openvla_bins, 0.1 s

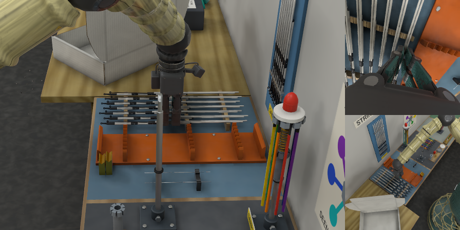R -6 7 1434, -3 84 55, 6 55 -83, 7. Camera 820, 3 -84 -54

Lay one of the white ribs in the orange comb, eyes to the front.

128 123 124 128 128 128 1
